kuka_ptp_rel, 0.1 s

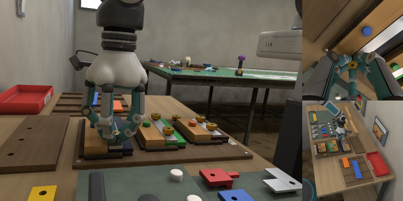R joints -14 51 88 0 41 -160, 634 149 38, 0 0 -100, -100 9 0, 18, tips 0 -17 146, 17 -6 146, 10 14 146, -11 14 146, -17 -5 146. Torso joints 782. Base. Camera 672 543 195, -24 -94 -23, -97 23 8

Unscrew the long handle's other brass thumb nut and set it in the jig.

PTP_REL {A1 0.00, A2 -0.12, A3 0.14, A4 -0.01, A5 -0.01, A6 -0.75}
GRIP(3.1)
SET_index({index_x 0.9, index_y -0.7, index_z 0.5})
SET_ring({ring_x 0.0, ring_y 1.8, ring_z 0.4})
SET_little({little_x -0.4, little_y -0.9, little_z 0.4})
